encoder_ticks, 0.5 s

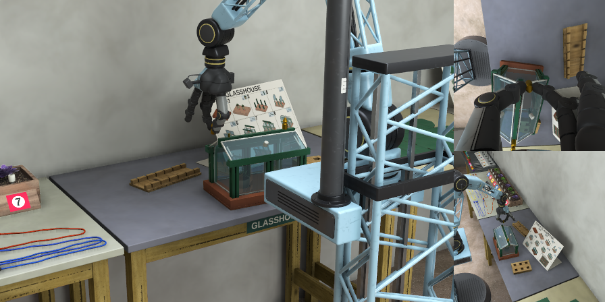R joints -9 10 13 123 -4 44 23, 538 178 235, 6 1 -100, 100 3 6, 8, tips 0 -17 175, 30 99 175, 0 14 177, -30 99 175. Torso joints 470. Base. Camera -1212 1128 792, 83 -47 -31, -50 -87 -1
1950,2162,2199,3450,1998,2544,2308,8,0,-17,175,30,99,175,0,14,177,-30,99,175,470,0,0,2048

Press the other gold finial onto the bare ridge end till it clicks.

1973,2114,2177,3493,2008,2553,2318,0,0,-5,170,30,99,175,0,-6,168,-30,99,175,470,0,0,2048
